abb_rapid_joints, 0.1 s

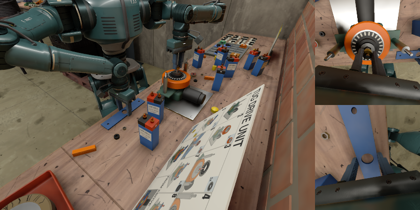R joints 91 36 -120 127 -109 66 -13, 307 -127 873, 0 0 -100, -96 -29 0, 48. L joints 88 49 -84 131 -88 94 82, 331 155 1024, 0 0 -100, 0 -100 0, 21. Torso joints 440. Base. Camera 789 -303 1315, -62 46 -64, 59 80 1
T_ROB_R: MoveAbsJ [90.8,36.5,-120.4,127.2,-108.6,66.1,-12.5], vmax, fine, tool0;
T_ROB_R: g_MoveTo 47.8;
T_ROB_L: MoveAbsJ [88.3,48.6,-84.2,130.6,-88.0,94.1,82.1], vmax, fine, tool0;
T_ROB_L: g_MoveTo 21.3;
Set_torso [439.6];
Set_base [0.0,0.0,0.0];

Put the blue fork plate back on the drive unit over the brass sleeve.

T_ROB_R: g_MoveTo 38.0;
T_ROB_L: MoveAbsJ [86.8,48.8,-85.2,130.5,-90.2,93.1,81.9], vmax, fine, tool0;
T_ROB_L: g_MoveTo 0.0;
